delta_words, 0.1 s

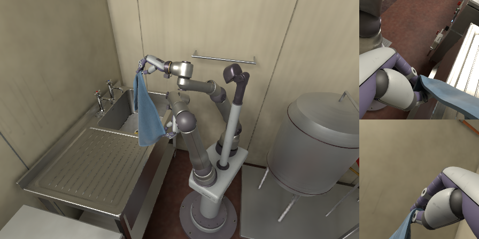R -206 488 971, -77 62 14, -53 -74 41, 0, tips 16 43 138, 23 56 138, 5 55 138, -12 53 134. L -89 885 911, -70 71 8, -42 -50 76, 0, tips 16 -43 137, 23 -57 139, 5 -56 137, -12 -53 134. Camera 1953, 1 64 77, 100 -1 0

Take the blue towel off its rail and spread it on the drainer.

R left 16 down 3 away 4 tipnear 2 ccw 5 tipleft 1t504532485i498479491m500491495r500501500 L left 13 up 12 near 9 tipaway 5 cw 6 tipleft 2t504469486i498519491m500508496r500500500
